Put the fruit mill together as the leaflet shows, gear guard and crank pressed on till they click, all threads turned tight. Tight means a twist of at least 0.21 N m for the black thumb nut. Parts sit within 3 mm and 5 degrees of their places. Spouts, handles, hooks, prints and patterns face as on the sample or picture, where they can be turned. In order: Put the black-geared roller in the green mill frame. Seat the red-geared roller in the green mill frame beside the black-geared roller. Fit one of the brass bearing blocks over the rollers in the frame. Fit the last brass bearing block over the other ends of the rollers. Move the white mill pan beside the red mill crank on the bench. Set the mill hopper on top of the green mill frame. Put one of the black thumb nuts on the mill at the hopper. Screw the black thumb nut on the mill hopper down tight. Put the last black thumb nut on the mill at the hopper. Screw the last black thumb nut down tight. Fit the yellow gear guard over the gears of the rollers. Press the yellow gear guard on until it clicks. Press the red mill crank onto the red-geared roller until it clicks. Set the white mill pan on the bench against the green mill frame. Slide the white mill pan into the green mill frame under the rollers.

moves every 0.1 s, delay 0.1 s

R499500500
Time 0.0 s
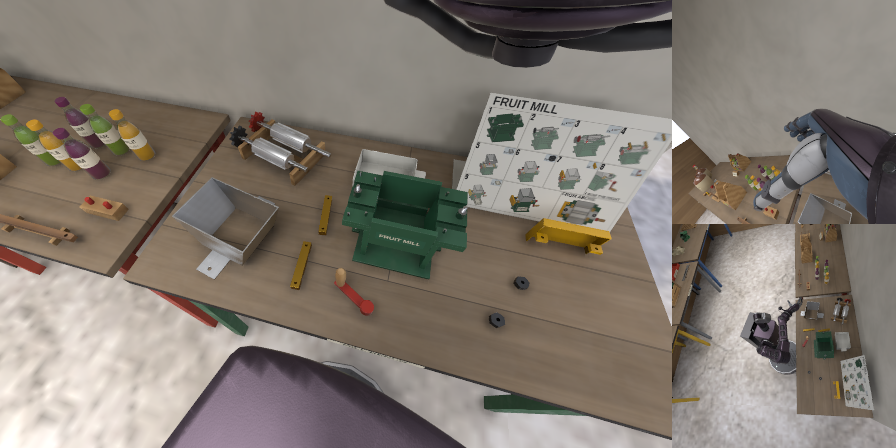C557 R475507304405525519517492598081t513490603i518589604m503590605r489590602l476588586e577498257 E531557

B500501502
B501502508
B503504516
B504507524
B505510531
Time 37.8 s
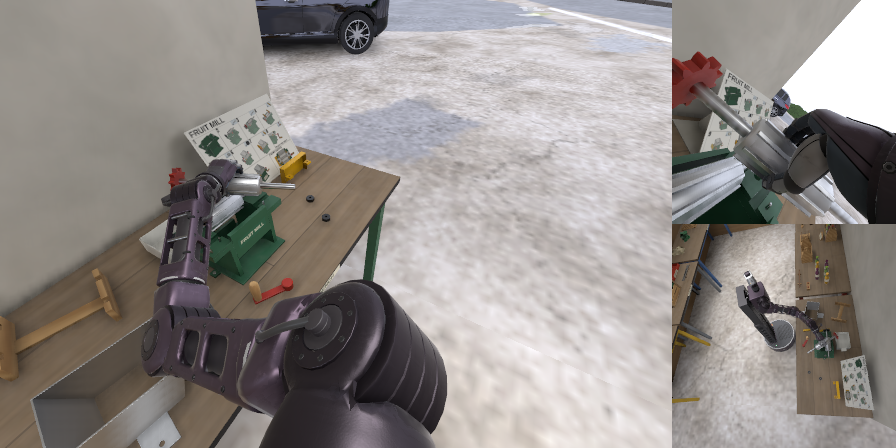C544 R430608401501582557502443582044t512508604i518564605m504564605r490567603l477563592e447600293 E424544

hold
hold
hold
hold
hold
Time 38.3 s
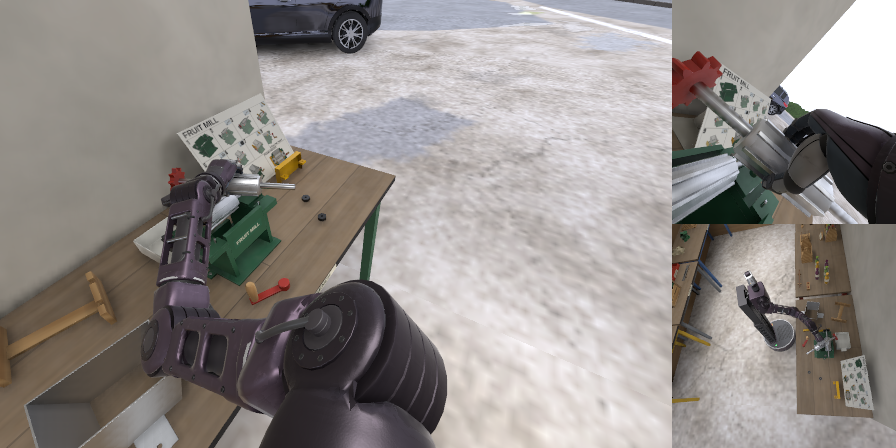C544 R430608400501582557502443582044t512508604i518564605m504564605r490567603l477563592e447599292 E424544

hold
R502496495497495498500t501533493l501498500
R502495491494490496500
R503494486491483493500
R504494482488477492500
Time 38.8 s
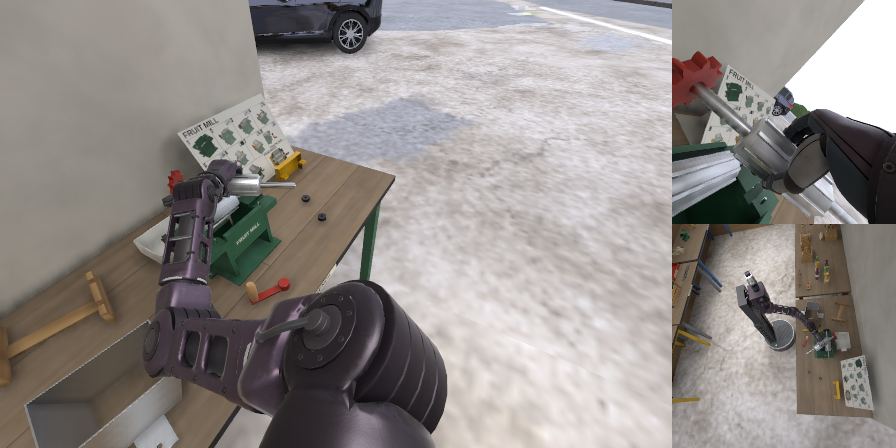C544 R430608399499584554495446584044t512508604i518564605m504564605r490567603l477563592e448600292 E424544

R505494480487473491500
R506495479486472490500
R507498477486472489500
R509500477485472489500e502492517
R508506481486474490500e473460507
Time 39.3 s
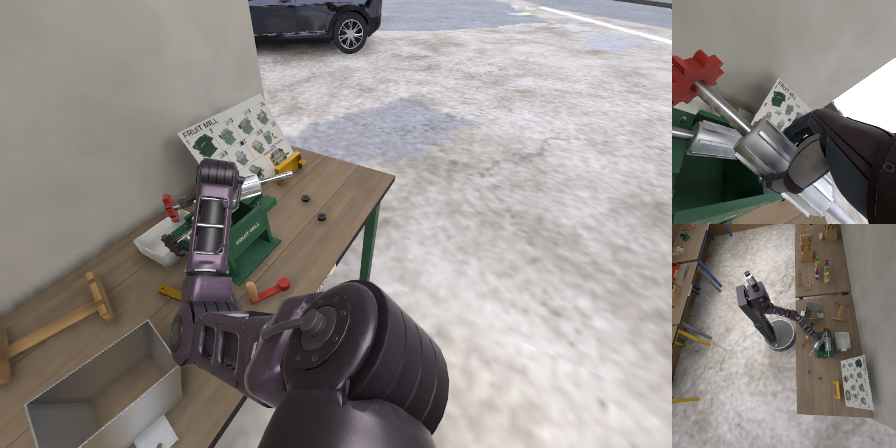C544 R432608390495594533451469582044t513508604i518565605m504564605r490567603l478562592e453603298 E424544

R504512485486475491500e456431503
R490519494486474491500e471433516
R481522507486475490500e499455535
R483517515490481492500e512473538
R488511514494488496500e512480530
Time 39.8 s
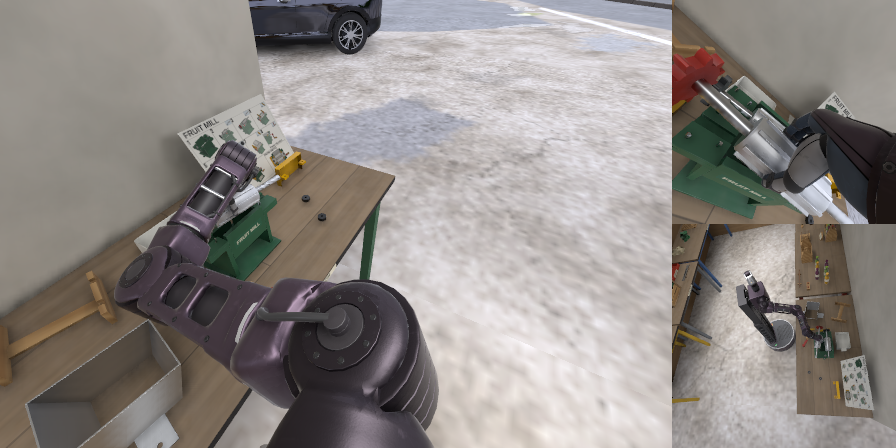C544 R431617386502600509417497556044t513508604i518565605m504565605r490567603l478562592e444581306 E424544

R493502507498495499500e506485517
Re501488508
R500495498500500500500m500488497r500495499l499499500
Re501494503
hold
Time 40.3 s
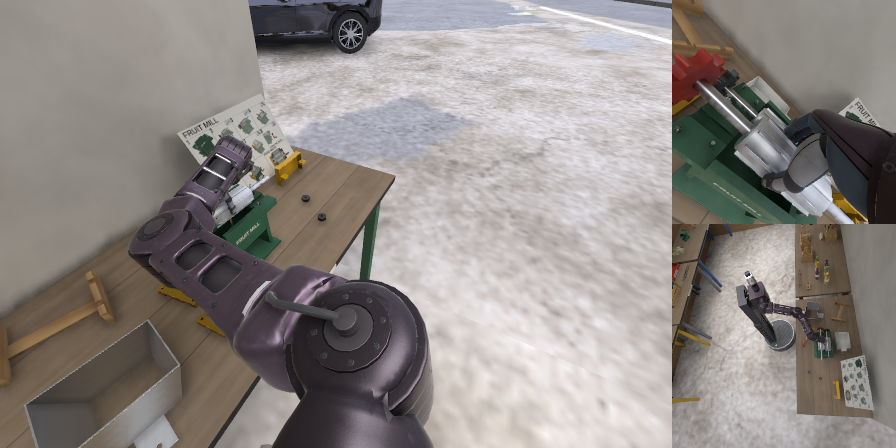C544 R427621390505600503412503547044t513509604i518565605m504565605r490568603l477562592e446574313 E424544

hold
hold
hold
hold
hold
R501495498
